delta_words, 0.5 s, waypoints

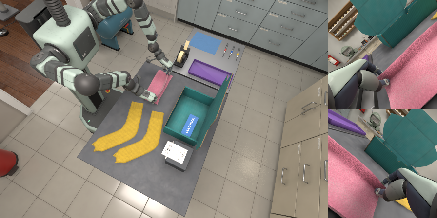R -14 910 513, 29 96 7, 88 -23 -42, 0, tips 13 34 104, 14 47 105, 6 38 53, -8 36 47. L 77 910 724, 14 96 -26, -88 24 41, 0, tips 13 -34 104, 14 -47 105, 5 -38 53, -8 -36 47. Base. Camera 929, 5 89 44, 100 -5 0

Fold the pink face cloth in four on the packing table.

R right 4 up 3 near 2 tipnear 7 tipright 16t500506498i501494498m500499501r500500500 L right 5 up 4 near 1 tipnear 7 tipright 15t500494498i501506498m500500500r500500500 B500500500
